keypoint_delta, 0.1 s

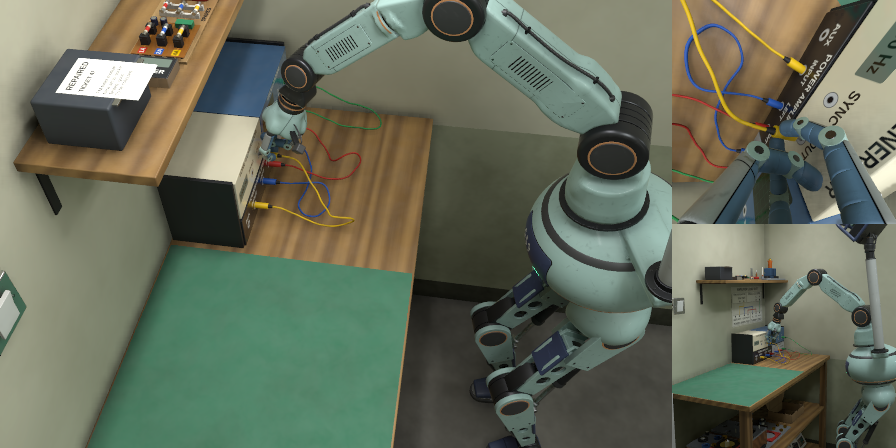R -166 1083 1156, -34 94 6, -92 -35 16, 18, tips 0 28 102, 11 -3 142, -11 -3 143. Base. Camera 1211, -2 75 66, 100 2 0

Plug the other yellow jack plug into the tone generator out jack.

R499500500485495502513505498t500500500i483502492m518501492 B500500500
